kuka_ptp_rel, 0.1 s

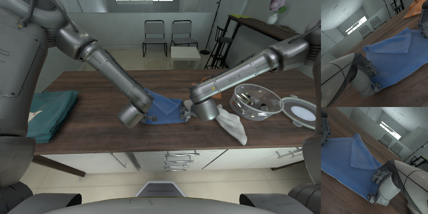R joints 100 53 -113 130 -144 61 -67, 511 -138 869, 7 4 -100, 99 12 7, 37, tips 14 23 134, 25 76 136, 6 78 135, -11 79 131. L joints 110 35 -120 129 -138 67 -42, 491 93 867, 7 -3 -100, -100 -5 -7, 25, tips 16 -33 132, 24 -72 134, 6 -76 134, -11 -75 131. Torso joints 683. Base. Head 0 49. Camera 131 -1 1379, 66 0 -75, 0 -100 0

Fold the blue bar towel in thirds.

R: PTP_REL {A1 0.00, A2 0.01, A3 0.01, A4 0.07, A5 -0.03, A6 0.06, A7 0.04}
R: GRIP(28.9)
R: SET_thumb({thumb_x 1.0, thumb_y 1.4, thumb_z -0.6})
R: SET_index({index_x -0.5, index_y -2.8, index_z 0.0})
R: SET_middle({middle_x 0.0, middle_y -2.0, middle_z 0.0})
L: PTP_REL {A1 0.00, A2 -0.01, A3 0.02, A4 0.06, A5 -0.01, A6 0.08, A7 0.05}
L: GRIP(0.0)
L: SET_thumb({thumb_x 0.2, thumb_y -2.6, thumb_z -2.3})
L: SET_index({index_x 0.5, index_y 3.3, index_z -1.0})
L: SET_middle({middle_x 0.0, middle_y 1.8, middle_z -1.4})
L: SET_ring({ring_x 0.0, ring_y 1.6, ring_z 0.0})
